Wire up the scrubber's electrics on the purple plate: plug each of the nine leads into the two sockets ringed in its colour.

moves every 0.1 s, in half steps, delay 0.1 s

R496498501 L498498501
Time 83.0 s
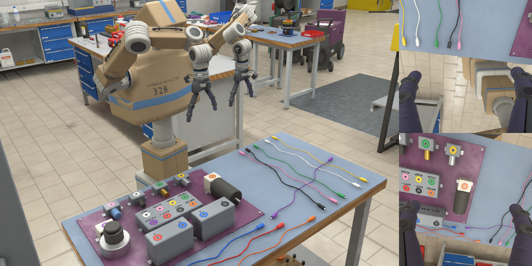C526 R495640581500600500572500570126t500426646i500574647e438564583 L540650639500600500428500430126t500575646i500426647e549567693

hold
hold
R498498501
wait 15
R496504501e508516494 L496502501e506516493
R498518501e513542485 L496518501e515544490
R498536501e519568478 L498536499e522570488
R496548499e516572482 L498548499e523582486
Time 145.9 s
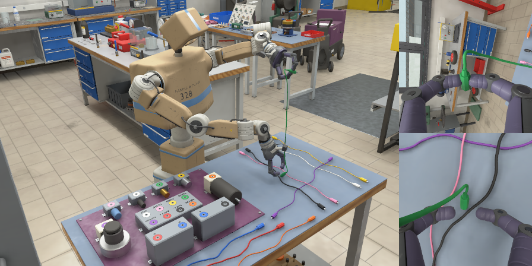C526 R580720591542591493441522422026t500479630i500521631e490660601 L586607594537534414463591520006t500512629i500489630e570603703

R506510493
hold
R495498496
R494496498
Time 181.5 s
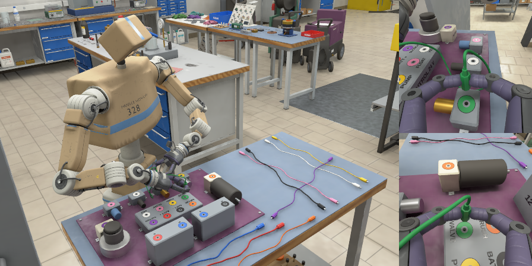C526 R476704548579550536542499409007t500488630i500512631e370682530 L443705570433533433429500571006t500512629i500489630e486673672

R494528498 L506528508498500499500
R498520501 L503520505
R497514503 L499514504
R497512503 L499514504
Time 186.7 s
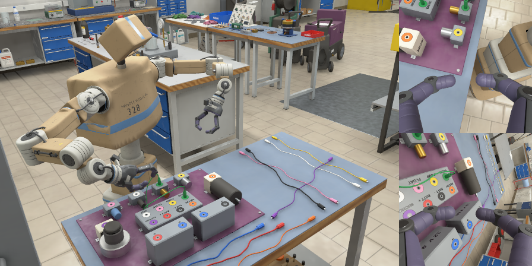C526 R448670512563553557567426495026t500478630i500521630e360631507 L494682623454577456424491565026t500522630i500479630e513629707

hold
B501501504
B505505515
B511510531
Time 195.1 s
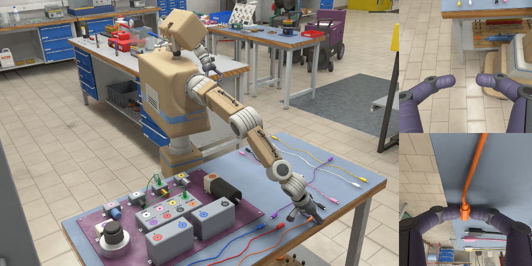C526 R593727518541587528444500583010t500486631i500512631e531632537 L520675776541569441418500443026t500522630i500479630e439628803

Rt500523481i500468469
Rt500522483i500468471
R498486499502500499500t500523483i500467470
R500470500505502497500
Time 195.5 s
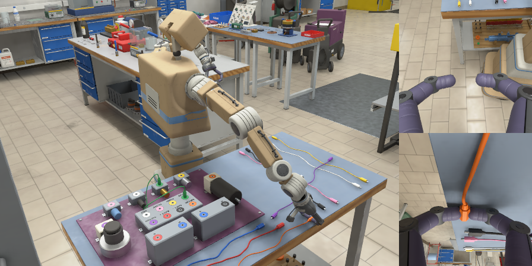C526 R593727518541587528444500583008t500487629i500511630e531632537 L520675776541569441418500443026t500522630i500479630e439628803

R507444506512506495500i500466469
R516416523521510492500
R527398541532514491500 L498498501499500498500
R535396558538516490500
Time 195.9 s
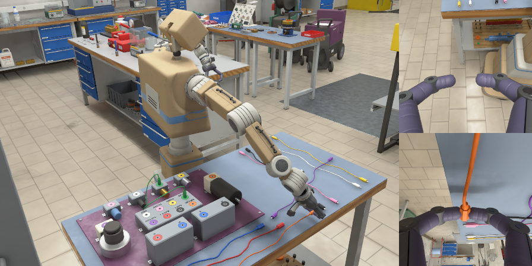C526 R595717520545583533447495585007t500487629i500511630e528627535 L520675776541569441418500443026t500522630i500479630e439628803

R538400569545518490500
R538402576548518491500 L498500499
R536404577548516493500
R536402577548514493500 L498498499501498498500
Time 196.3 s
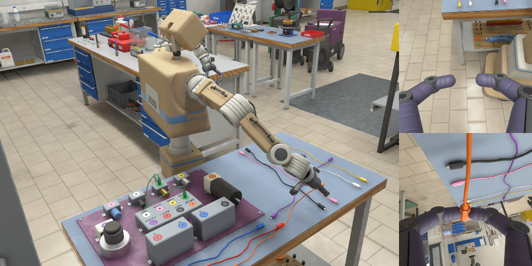C526 R603697533555568549457473586007t500487629i500511631e523619534 L521675776542568440418500443026t500522630i500479630e438628803

R534400577550512494500
R532398576549510496500 L498498501499500498500
R532398576549508496500 L499498502
R530398575547506495500
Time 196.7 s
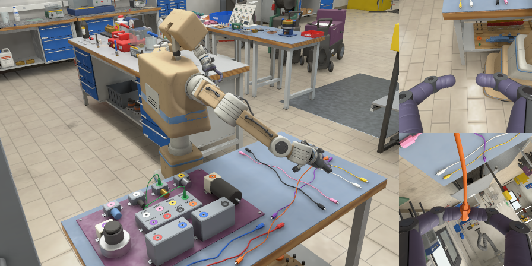C526 R610677549562547563463446576007t500487629i500511631e518617532 L521675776543568440418501443026t500522630i500479630e437628803

R528400575547504497500e487520496
R524398576547502497500 L498498499499498498500
R524396576547500497500
R521396577546500499500
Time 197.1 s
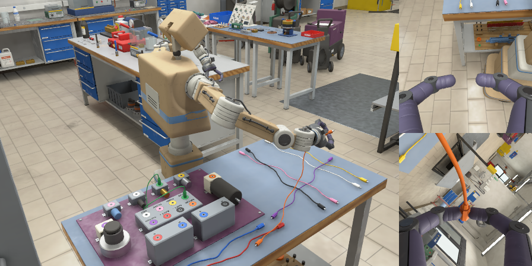C526 R617657565565524572465425556007t500487629i500511631e515620531 L521675776543567440418501443026t500522630i500479630e437628803

R519398577546498499500
R517398576550496500500
R515396575552494501500 L498498499501500498500
R512396574551492503500i500466467
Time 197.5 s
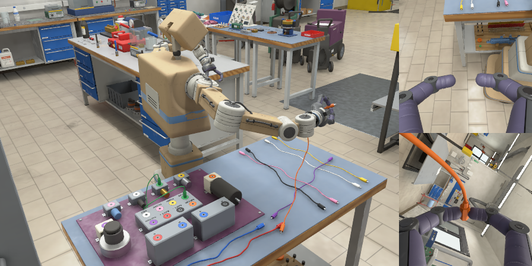C526 R621635581564499577465411528007t500487630i500511631e517624532 L521675776544567440418501442026t500522630i500479630e437628803

R508394573553490505500 L498498499
R506394573553488505500 L498498499498500499500
R503394570552486507500
R499392568554484508500 L496498499
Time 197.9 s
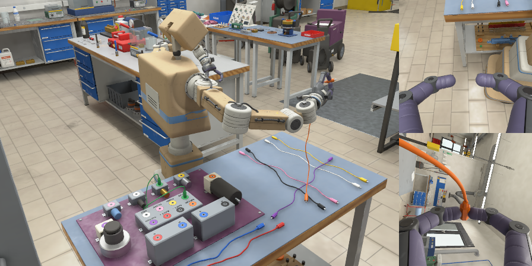C526 R624614596560473576467406492007t500487630i500511631e524626534 L521675776544567440419502442026t500522630i500479630e437628803

R495392565554482509500
R492394562551480511500 L496496499
R490394562550478513500 L496496499
R488392563552476513500 L494496498
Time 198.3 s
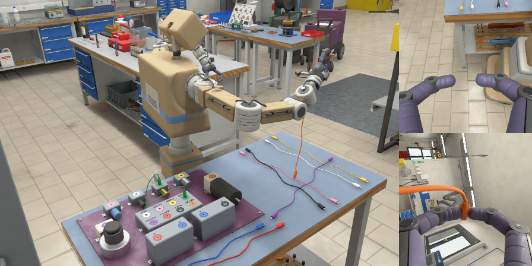C526 R623592609553450568478414454007t500487630i500511631e534626538 L521675776544566440419502442026t500522630i500479630e436628803

R486394561550476513500
R484402554546476514500
R486420542538480511500 L496496499
R488446528527486508500
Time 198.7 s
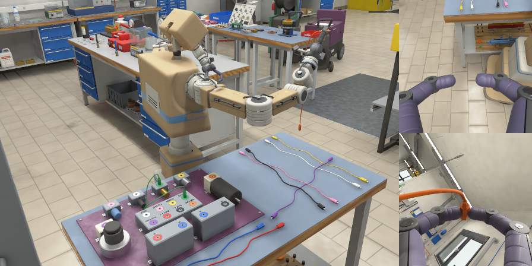C526 R621570621548433557496434425007t500487630i500511631e545625546 L521675776544566440419502442026t500522630i500479630e436628803

R492470514515492505500
R494486505
R496494499502500501500
R498498499
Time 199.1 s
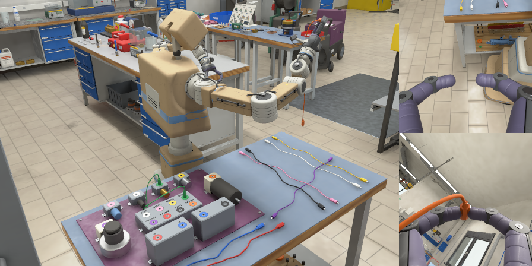C526 R620563625547428551504444417007t500487630i500511631e549624550 L520675776544566440418502442026t500522630i500479630e435628803

R498498499
hold
hold
hold
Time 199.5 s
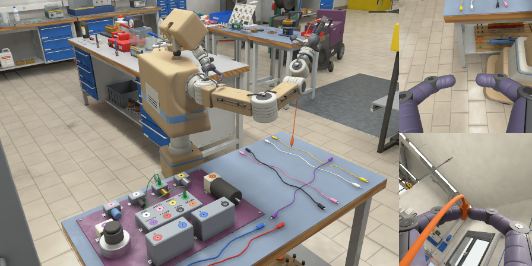C526 R620563625547428551504444417007t500487630i500511631e550624550 L520675776544566440419502442026t500522630i500479630e435628803

hold
B501502494
B501506481
B502510466
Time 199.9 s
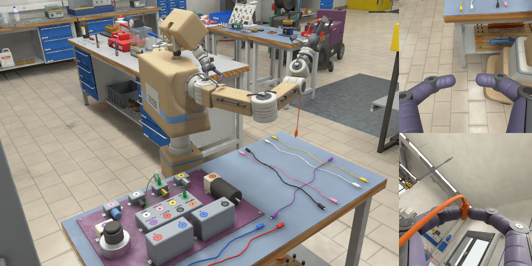C526 R620563625548428550504444417007t500487630i500511631e549624550 L521675776544566439418502442026t500522630i500479630e436628803

B503514451
B505517440
B506519430
L498498499 B506521425
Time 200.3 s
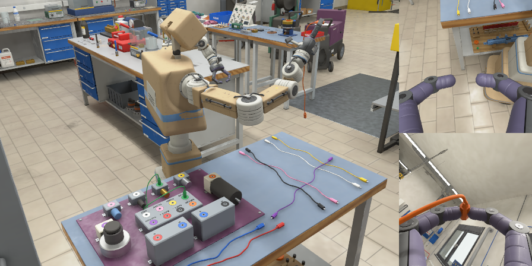C526 R613563611554428544493444417007t500487630i500511631e533624545 L534675773536566434412502453026t500522630i500479630e453628811

B506522423
B506522423
B505520428
B505518435
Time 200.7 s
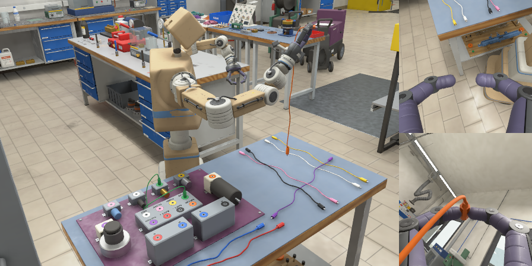C526 R597563590562428532476444421007t500487630i500511631e505624542 L554675765521566428404502473026t500522630i500479630e483628819

B504514448
B503511460
B501507475
hold
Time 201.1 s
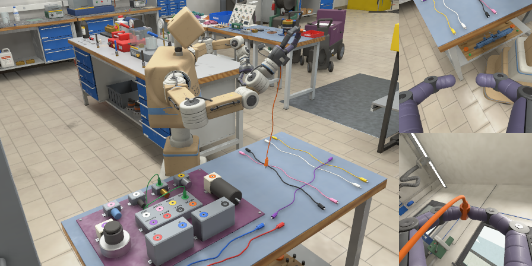C526 R583563576566428522464444425007t500487630i500511631e485624543 L568675756510566426401501489026t500522630i500479630e507628820

hold
hold
hold
hold
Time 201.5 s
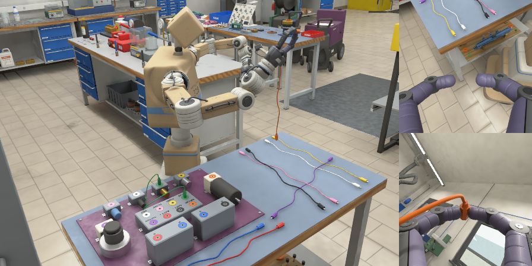C526 R581563575566428520462444426007t500487630i500511631e482624544 L569675754508566426400502490026t500522630i500479630e509628820

hold
hold
hold
hold
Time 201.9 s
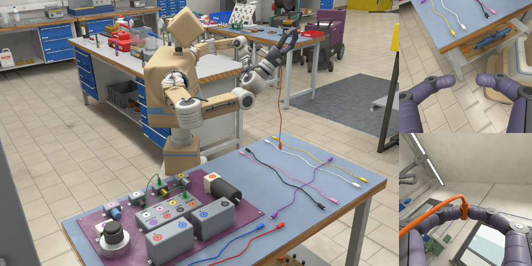C526 R581563575566428520462444426007t500487630i500511631e482624544 L569675754508566426400502490026t500522630i500479630e509628820

hold
hold
R504502514498504501500 L501504488
R514506531495510503500 L505510470500502500500
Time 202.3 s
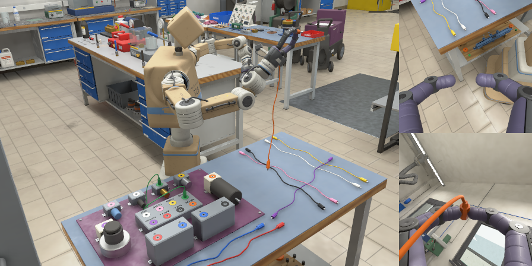C526 R581563575566428520462444426007t500487630i500511631e482624544 L569675754508566426400502490026t500522630i500479630e509628820

R528514560490520505500 L511522443
R538522582485528510500 L515532421499502498500
R544530598482532513500t500523483i500466466 L517540405497500497500
R539530601478532517500e572492532 L516540403495498496500
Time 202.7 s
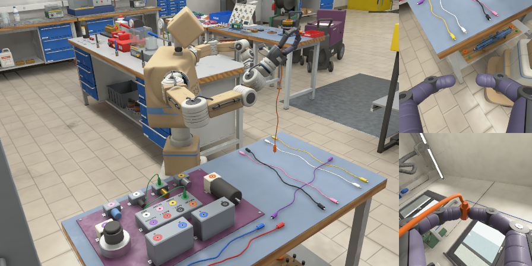C526 R587566585571432516456438435007t500487630i500510631e489624546 L572679744508566425400502492026t500522630i500479630e514631817

R532532603477532520500e574486538 L515540398495494496500
R527532602474532524500e575486543 L513538400493492496500
R523536599472530525500e573482549 L511538399491490495500
R519538599469528528500e570476554 L508538396491486495500
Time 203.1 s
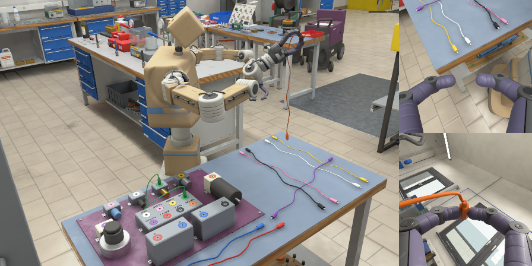C526 R595574606583444509453423457007t500487631i500510630e504622553 L576688724511563423401503489026t500522630i500479630e523639810

R514540596468526532500e561468555 L505536397490484497500
R509544596467524536500e560482559 L505534399488482497500
R501540588468518532500e562534564 L502528409488482497500
R496536578468514530500e572592582 L499526416490480499500
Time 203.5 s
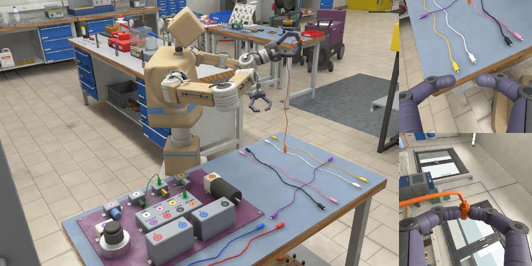C526 R599583626594465503466407485007t500487631i500510630e517617565 L578696703519558421402504479026t500521630i500479630e529649801

R494536571470512533500 L499524418490480499500
R495536565471512535500 L497524418489478501500
R496530557475510534500 L495522426491478502500
R493516544482506526500e528534604 L495514446496482501500e506532458
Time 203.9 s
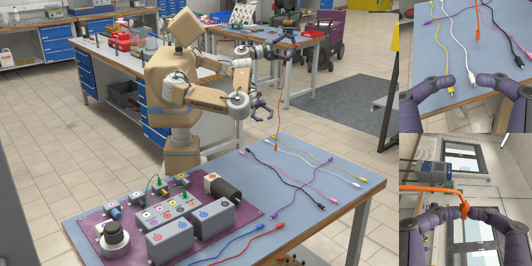C526 R599591641599487500487401508007t500487631i500510630e531637586 L579701686530552420406502466026t500521630i500479630e531659791

R493506525489504516500e514510560 L496506470498490499500e505514476
R493500508e507500525 L498500487498496499500
hold
hold
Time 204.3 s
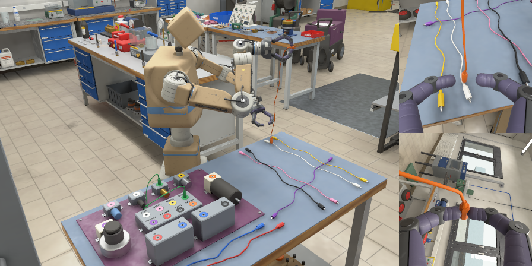C526 R598595647600501497501402518007t500487631i500510630e535641601 L579704678536550421409500458026t500521630i500479630e532664785

hold
hold
hold
R495496496 L499498498
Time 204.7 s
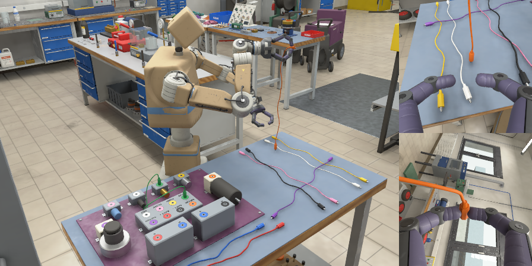C526 R598595647600500497501402517007t500487631i500510630e535641601 L579704678536550421409500458026t500521630i500479630e532664785

hold
hold
R496498499
hold
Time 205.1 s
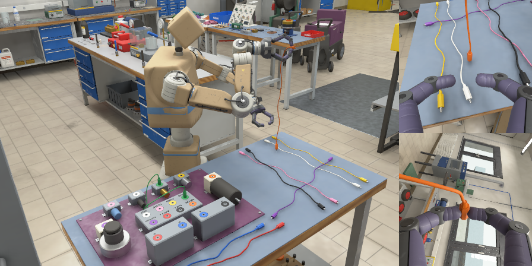C526 R598595647600500497501402517007t500487631i500510630e535642601 L579704678536550421409500458026t500521630i500479630e532664785

hold
hold
hold
hold
